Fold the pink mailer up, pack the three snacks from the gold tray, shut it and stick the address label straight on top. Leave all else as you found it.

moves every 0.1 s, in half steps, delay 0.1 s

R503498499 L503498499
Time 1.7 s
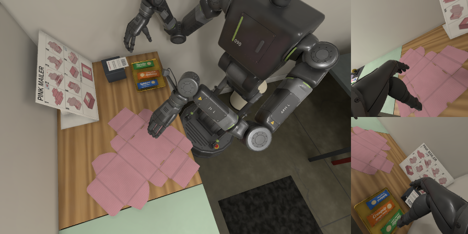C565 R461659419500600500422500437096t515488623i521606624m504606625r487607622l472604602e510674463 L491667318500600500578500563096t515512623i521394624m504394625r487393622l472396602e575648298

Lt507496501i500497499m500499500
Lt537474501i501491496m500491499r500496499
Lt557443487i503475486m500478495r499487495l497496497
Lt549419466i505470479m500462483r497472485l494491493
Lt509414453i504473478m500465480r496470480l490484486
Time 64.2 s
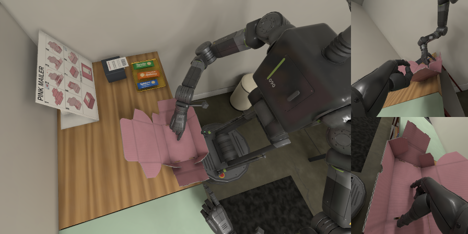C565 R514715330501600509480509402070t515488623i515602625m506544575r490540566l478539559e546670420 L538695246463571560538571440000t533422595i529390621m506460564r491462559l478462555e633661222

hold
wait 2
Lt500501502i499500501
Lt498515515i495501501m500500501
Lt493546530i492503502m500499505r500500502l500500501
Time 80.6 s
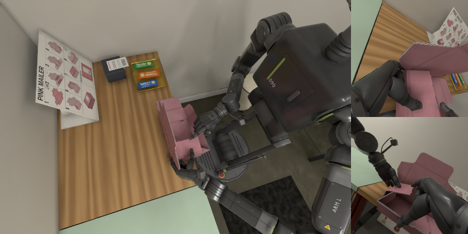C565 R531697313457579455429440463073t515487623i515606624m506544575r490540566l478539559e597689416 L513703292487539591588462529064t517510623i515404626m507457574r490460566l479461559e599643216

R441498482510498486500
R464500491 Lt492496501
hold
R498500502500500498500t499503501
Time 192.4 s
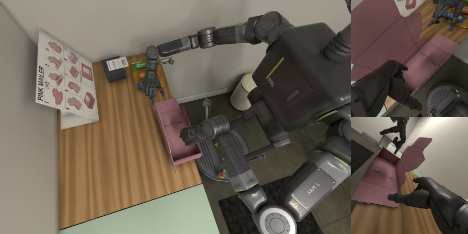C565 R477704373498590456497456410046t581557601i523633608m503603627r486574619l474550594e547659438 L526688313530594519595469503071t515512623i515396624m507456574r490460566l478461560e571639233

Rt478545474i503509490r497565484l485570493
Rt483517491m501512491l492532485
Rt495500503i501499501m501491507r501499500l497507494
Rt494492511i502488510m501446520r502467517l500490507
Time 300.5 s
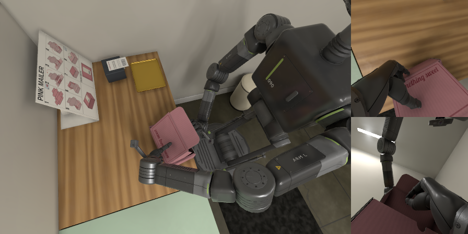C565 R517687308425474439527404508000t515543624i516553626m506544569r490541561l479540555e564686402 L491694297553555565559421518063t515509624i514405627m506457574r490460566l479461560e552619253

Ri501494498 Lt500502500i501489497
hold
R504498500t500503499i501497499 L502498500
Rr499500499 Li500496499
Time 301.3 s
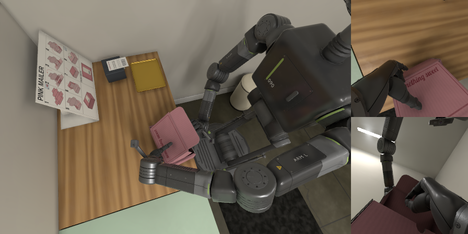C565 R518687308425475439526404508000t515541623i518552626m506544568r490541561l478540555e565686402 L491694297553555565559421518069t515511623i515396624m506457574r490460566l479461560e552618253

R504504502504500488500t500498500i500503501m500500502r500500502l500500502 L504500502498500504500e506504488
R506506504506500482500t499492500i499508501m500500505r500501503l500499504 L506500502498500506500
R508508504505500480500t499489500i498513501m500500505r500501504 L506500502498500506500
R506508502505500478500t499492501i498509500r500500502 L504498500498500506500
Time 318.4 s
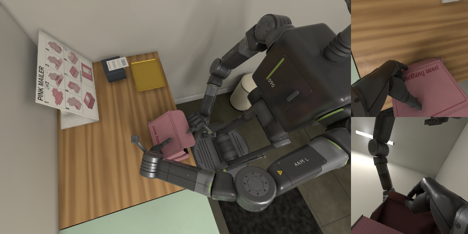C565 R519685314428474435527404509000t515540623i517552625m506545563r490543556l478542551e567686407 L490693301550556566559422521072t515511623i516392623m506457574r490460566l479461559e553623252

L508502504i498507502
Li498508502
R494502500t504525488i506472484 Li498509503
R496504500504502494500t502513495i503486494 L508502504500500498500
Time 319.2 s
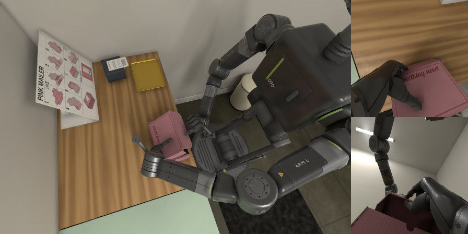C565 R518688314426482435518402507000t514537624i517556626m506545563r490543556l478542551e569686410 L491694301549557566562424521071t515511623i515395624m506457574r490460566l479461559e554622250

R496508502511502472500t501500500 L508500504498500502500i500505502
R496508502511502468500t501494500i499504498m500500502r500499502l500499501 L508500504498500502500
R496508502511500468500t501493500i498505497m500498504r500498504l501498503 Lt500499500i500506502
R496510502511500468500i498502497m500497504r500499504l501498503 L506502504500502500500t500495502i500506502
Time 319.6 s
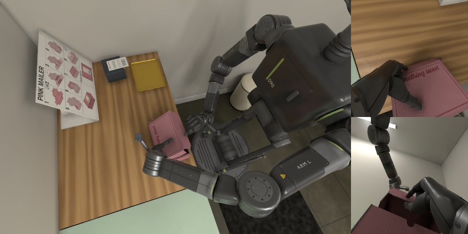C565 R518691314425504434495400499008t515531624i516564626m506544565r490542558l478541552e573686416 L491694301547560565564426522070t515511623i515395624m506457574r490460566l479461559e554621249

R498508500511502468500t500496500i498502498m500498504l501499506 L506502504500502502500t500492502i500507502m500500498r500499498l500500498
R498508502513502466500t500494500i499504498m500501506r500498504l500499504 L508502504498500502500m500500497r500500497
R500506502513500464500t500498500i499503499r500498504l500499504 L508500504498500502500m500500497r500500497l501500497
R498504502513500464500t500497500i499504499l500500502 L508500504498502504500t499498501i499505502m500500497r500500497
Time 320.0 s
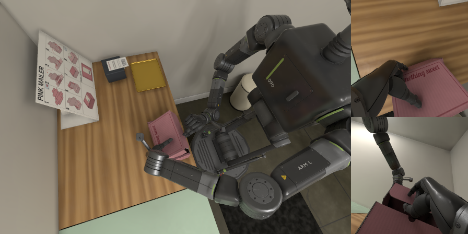C565 R518693314427524436475403492015t515526624i515568623m506543571r490540562l479539557e578685421 L491694301546562564565428523065t516506625i516396624m506457571r490460564l478461557e555620248

R498504502513502462500t500498500i499506500m500500503r500500503l500500502 L508502504498502504500t499501500i499504501m500500497
R500506502513502462500i499503501m500500502 L508504504496502506500m500500498l500500499
R502508502513500462500i500504502 L508504504494502508500t499502500i500502501m500500502r500500502l500500501
R504508502513500464500t501505499i501498501r500501500l501500499 L510504504494502510500t499503499i499500500m500500505r500499503l500500503
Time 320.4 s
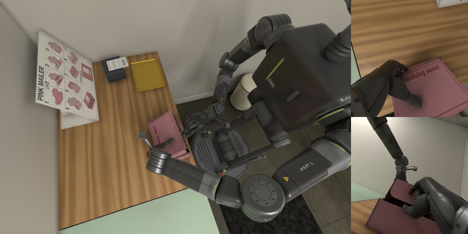C565 R519695314437548439451415484019t515524624i514573624m506543574r490540566l478539560e587686422 L492695302544565562569431524066t516507625i516397624m506457568r490460561l479460556e556619246

R506510502513500464500t501515497i502488499m500500497r500501498l501500497 L512504506494502512500t499502499m500500505r500500504l500500503
R508510502513500464500t502523493i503479495r500500497 L512506506492502514500r500500502
R510512502513500462500i502482495m500500497r500500497l501500497 L512508504490502516500t498502500i500502501r500500502l500500501
R510510502509498472500t499485503i498513503m500500502r500500502l500500502 L510506504492502514500
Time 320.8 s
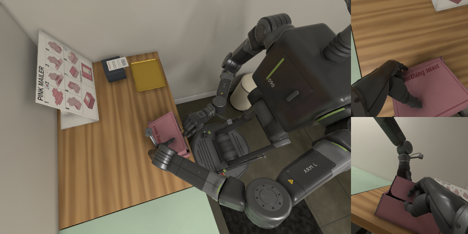C565 R521698315455570445428435476000t516543619i517554620m507543571r490540563l479539557e585686422 L493696302537573557576441527069t516510624i515396624m506457574r490460565l479461559e557616243

R506504502506498486500r500500502l500500502 Li500502501
Ri498518505 L504502502498502502500t498500500
Ri498514503m500500501r500500501l500500501 Lt497500500i500502501
Ri498514503
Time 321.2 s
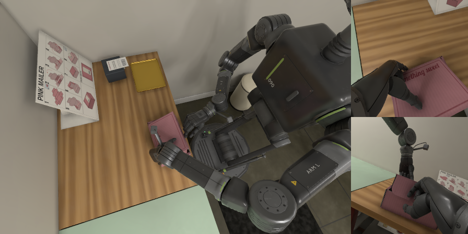C565 R522699316460574447424440474016t515523624i516564624m507543574r490540565l479539559e583685423 L493696302535576555579444527069t516510624i515396624m506457574r490459566l479461559e557615243

Ri498515502 Li500502501
R496498498i498515502 Lt498498500i500503501
Ri498516501 L506504504500500500500t498494501i500507502m500500499r500500498l500500499
R494492498498502506500i498517501 L506504502502500496500t498495502i500506502
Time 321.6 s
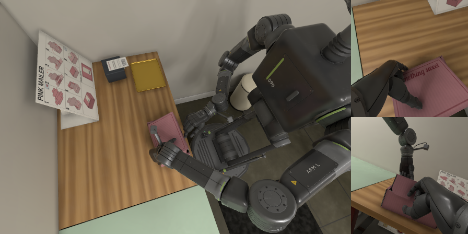C565 R522699316460575447424440474017t515523624i515566625m507543574r490540566l479539559e583685423 L493696302535576556578444527069t516510624i515396624m506457574r490459566l479461559e557615243

R492486498496502512500 L502502502504500492500t499497501i500504501r500500499l501500500
R490482498494500516500i498516501 L500500502506498488500t499501500i500502501m500500501r500500501l500500501
R490478498492500518500i499516501 L500500502508498486500i500501500
R490484496494500514500e504502496 L504500504506500488500t498502499
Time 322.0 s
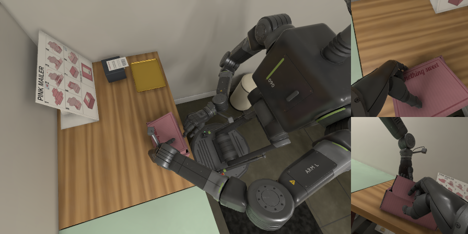C565 R521697315454570445429434476020t515523624i515571625m507543574r490540566l479539559e586686423 L492696302538572558574439526068t516509624i516394624m506457574r490460565l479461559e557617244

R486492494i499513501 Lt498502499i499503501
R484496494i499508501
R484498494i499506501
R486498496i499505501 Lt497500500i499503501
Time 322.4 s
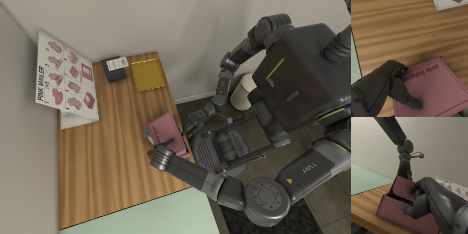C565 R519696314451567444432431477023t515523624i514577626m507543574r490540566l479539559e585686422 L492695302541569560572435525071t516511623i515395624m506457574r490460566l478461559e556618245

Ri499503500 Lt497499500
Ri500502500
Ri500501499
R498498500i500501500 Li500504501
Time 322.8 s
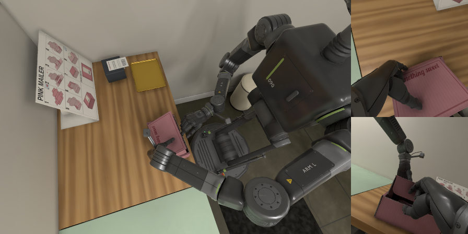C565 R518696314451567444432430477022t515523624i515576626m507543574r490540566l479539559e584686421 L492695302541569560572435525070t516511623i515395624m506457574r490460566l478461559e556618245

Ri499500500
Ri499500500 L506502502t497498500i500505501
R502504500502500496500 L508504502498502504500i500506502e500490498
R506514502504500490500i499501500 L510506504494502512500t497496501i500508503
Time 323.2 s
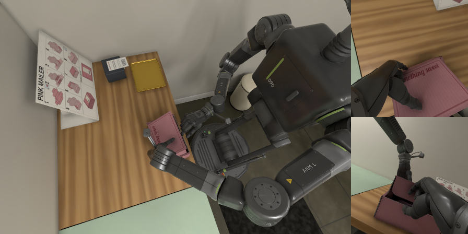C565 R518696314452567444431431477021t515523624i515573626m507543574r490540566l479539559e584686421 L492696302540570559573436525070t515511623i515395624m506457574r490460566l478461559e556617245

R512516506506500484500i500501500 L514508506489504520500t497496500i500507502
R518514508507502478500i500501500 L516512506487504524500t497495500i500508502
R524504507514504486500i500501500 L516512508487504524500t497493501
R528494509524506499500 L514512506489502520500t497492502i500506502
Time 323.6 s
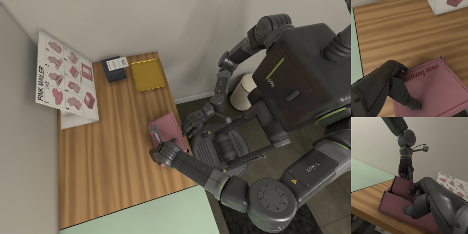C565 R521699315460575448424441474019t515523624i515570625m507543574r490540566l479539559e582685423 L493697302531579553581449528067t515510623i515400625m506457574r490460566l478461559e557611242

R528488509530508509500 L512510506490502516500t497493502i499503501
R528488509532510513500e505510478 L510510504492502514500
R528490507528508513500i500499500 L510510504490502518500i500501500e502500496
R526490507520506509500i500499500 L510512504489502522500t499495502i500499500e506512490
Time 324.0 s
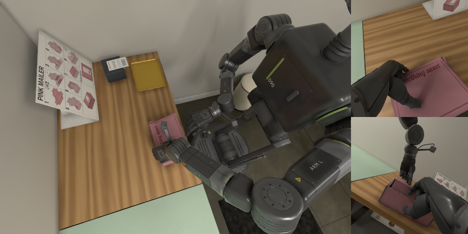C565 R527698318452581467426442466020t515523624i515572625m507543574r490540566l479539559e583687419 L495699303522585547587461530063t514508624i514402626m506457574r490460566l478461559e557608242

R526490507512504506500i500499500 L510516504485502526500t500497501e506514492
R526490509 L510518504483502530500t500497501i500498499
R520494507 L508514504487502526500t500494501i500501500
R510498504 Lt500487502i500508502m500500497r500500497l501500498
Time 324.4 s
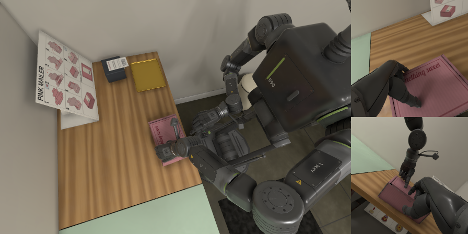C565 R532696320449582474427442464020t515523624i515571625m507543574r490540566l479539559e587687419 L495702303505593538593482532063t515507624i515403626m506457574r490460566l478461559e559612240

L502506502t500479503i501514502
Lt499482503i500509502m500500497r500500497l501500497
Lt499487502i500504501m500500497r500500497
Lt499486502i500505501m500500497l500500498
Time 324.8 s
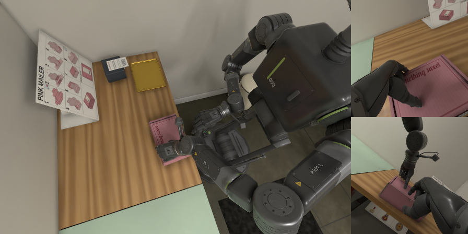C565 R533696320448582474427442464020t515523624i515571625m507543574r490540566l479539559e587687419 L496701303503593537593484532060t516507625i515406627m506457571r490460563l479460557e559612240

Lm500500497r500500497l500500498
R498500500 Lt499488502i500504501m500500497l500500498
Lt499491501i500501500m500499498r499499498l500499498
Lr499499500l500499500
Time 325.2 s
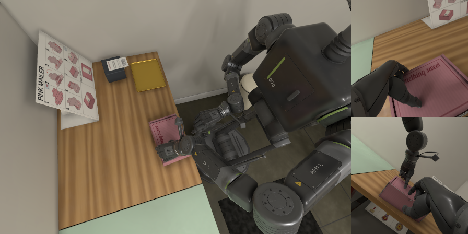C565 R532696320449582474427442464020t515523624i515571625m507543574r490540566l479539559e587687419 L495701303503593537593484532062t516508624i515405627m506456566r490459559l479460554e559612240

Lm500500501
hold
R496496510500500502500t500501500i500498500 L502502502t499490502i500501500r500500501
R479490541496500508500t501505499i501493499 L496474496502496496500t499493502i500499500m500500502r500500502l500500501
R464482571492502514500t500502500i500497500 L488448492504494492500t498495500i500492498m500500507r500501506l501502505e500456500
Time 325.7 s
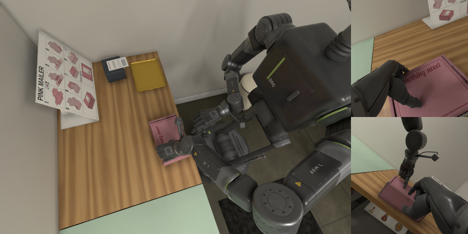C565 R531695323447580473428440464017t515524624i515569625m507543574r490540566l479539559e587686423 L495700303504593537593483533056t516503625i515407627m506456568r490459560l478459555e559610240

R458482581492504516500t500504500i500495499 L484440494500502496500t499493499e500448504
R460484573494506514500t501517496i502483495m500500498r500500498l500501498 L490452500496514500500t500492499
R462488561496510510500t500501500i500498500m500500501r499500500l500500501 L494466504492524508500t500489500l500500501
R461492555498512508500t501509498i501491498m500500499r500500499l500500499e493474538 L496476504492532512500t500488500
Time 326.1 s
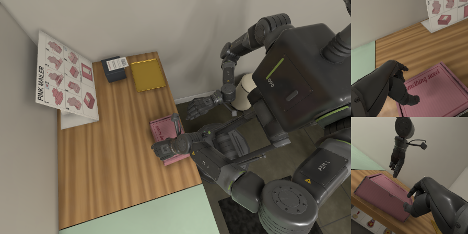C565 R521692339438573473433432470000t516535622i516557623m507543573r490540565l479539558e586679437 L493690302507593535595484526052t515494624i515398625m506456574r490460566l479461559e559602240

R463492551498512506500t499492502i498510502m499500501r500500501l500500501 L498482504490534514500t500489500
R461492551498512506500i499508502r500500501 L498482504490536514500t500490500
R461494551498512506500 L502484506490536514500t500491500e508502488
R463492551500510506500 L504484504490536514500t500492500e510502486
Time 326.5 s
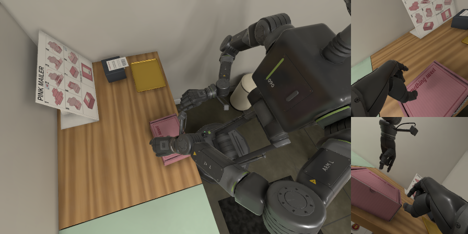C565 R513691350433570477434429477012t515528624i515566625m506543574r490540566l478539559e584674443 L492686303505596526600494501038t515480625i515398625m506456574r490460566l479461560e560600239

R463492551500510506500 L504484502490534514500t500503500i500502501
R463494553498512506500 L504486502490536514500t501489497i501520503m500500498r500500499l500499499
R461492553498512506500 L504484500490536514500t500501500i500502501m500501500r500500501l501500500
R461492551498512506500e491478522 L506488498490536514500t500501500i500502499m500500501r500500501e510498488
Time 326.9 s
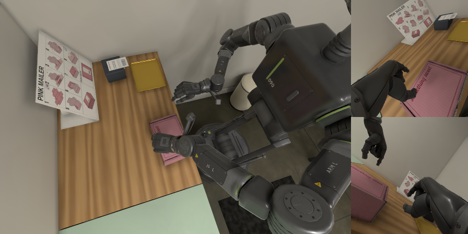C565 R504689363428567482435426483013t515527624i515566626m506543574r490540566l478539559e584669449 L493683303500599517596505472029t515475624i515406627m506457574r490460566l479461559e561597238

R461492551498512506500 L508488496490534514500t500503501i500503498l500500501
R461492551498512506500 L508488496490534514500e510498488
R463492551500512506500 L508488494490536514500t500499500i500508499e510494490
R461492553500512506500 L506490492492534514500t500498500i500511500e510502488
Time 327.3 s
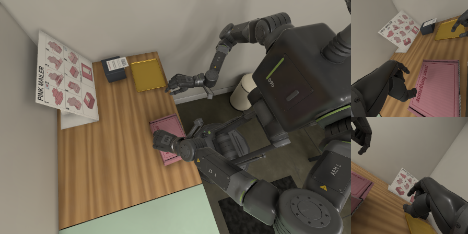C565 R495688374424564488437423489013t515527624i515566626m506543574r490540566l478539559e582664453 L494681302493599511584511448026t515477624i515415625m506456575r490460566l478461560e564597235

R454494559500512506500 L504492492492530512500i500512500e510502488
R442494568498512506500 L502490494494524508500t500498500i500512500e506498494
R426500580500514506500 L498492494496514504500t500499500i500510500e504506494
R412502592500516506500 L494494492t501484496i502515497m500500498r500500498l501500498e504508494
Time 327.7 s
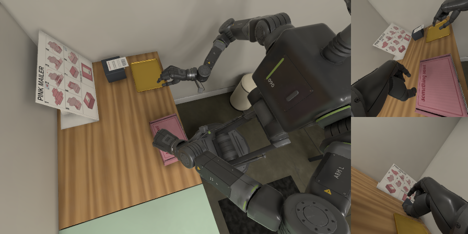C565 R481688390420560495440420495013t515527624i515566626m506543574r490540566l478539559e579660456 L494680301490599508576513436016t515474624i515430625m506456574r490460566l478461560e565598233

R407500597500518508500 L490494494t500499500i500502500m499500500r500500499l501500500e502514494
R407502597500518508500 L490494494t500498500i500504500e500516496
R405500599500516508500 L492492494t501489497i501515496m500500498r500500498l500500498
R407504597500516506500 L492494494t499504501i499499500m501500500r500500501l500501500
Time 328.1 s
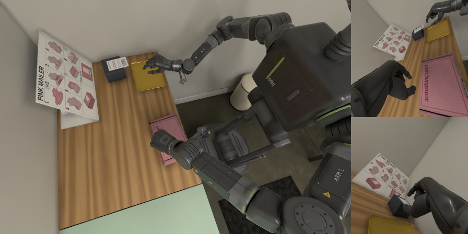C565 R463688409417556503444417502013t515527624i515566626m506543574r490540566l478539559e574658456 L491679300490599508576513436004t516467623i516439624m506456574r490460565l479461559e565600232

R409502596500518506500e461510481 L492492494m500500501r500500501l500500501
R416500588500516506500 L494494496t499510502l500500501
R451498551 L498496496
R484496514
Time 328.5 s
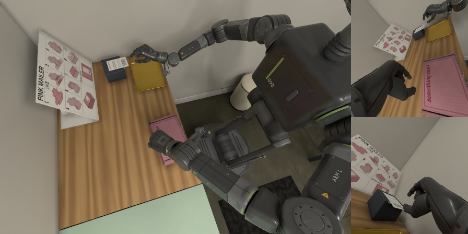C565 R446689427416554511447416507013t515527624i515566626m506543574r490540566l478539559e567660452 L489678300490599508576513436014t515473624i515433625m506456575r490460566l478461560e565601232

hold
hold
R504498498
hold
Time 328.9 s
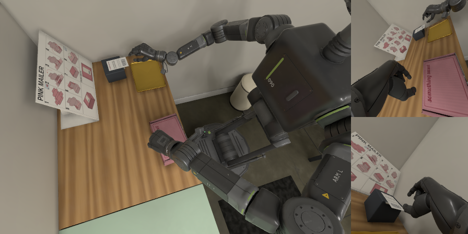C565 R446689427416553511447415507013t515527624i515566626m506543574r490540566l478539559e567660452 L490678299490599508576513436014t515473624i515433625m506456575r490460566l478461560e565601232

L500498498
hold
hold
R500500498 L504498498
